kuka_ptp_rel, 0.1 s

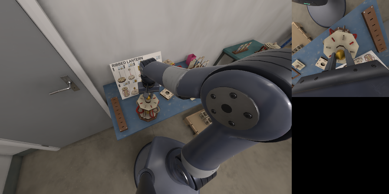R joints -47 20 95 0 65 -161, 326 281 216, -1 -1 -100, -47 88 -1, 29. Torso joints 503. Base. Camera 7 179 716, 52 19 -83, 35 -94 0

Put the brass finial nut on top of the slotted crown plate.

PTP_REL {A1 0.06, A2 0.26, A3 0.18, A4 0.00, A5 -0.44, A6 -0.06}
GRIP(0.0)
